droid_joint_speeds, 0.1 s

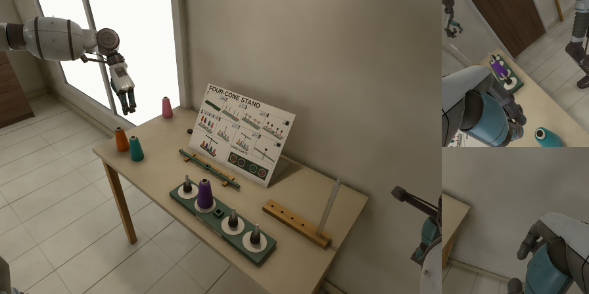R joints 87 68 -79 90 66 -49 28, 777 -497 243, -1 -1 -100, 100 0 -1, 20, tips 24 30 133, 25 87 135, 9 54 93. L joints 29 84 -23 104 118 -72 -82, 496 480 238, 1 0 -100, -2 100 0, 0, tips 21 -51 153, 33 -64 155, 9 -64 155. Torso joints 521. Base. Camera 204 -492 789, 49 62 -61, 79 -61 1

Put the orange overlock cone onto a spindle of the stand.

[-0.02, -0.01, -0.01, -0.02, 0.00, 0.01, 0.00, 0.83, 0.000, 0.000, 0.000, 0.000, 0.000, 0.000, 0.000, 0.000, 0.000, -0.38, -0.20, 0.49, -0.04, -0.17, -0.21, 0.02, 1.00, 0.000, 0.000, 0.000, 0.000, 0.000, 0.000, 0.000, 0.000, 0.000, 0.006, 0.000, 0.000, 0.00]
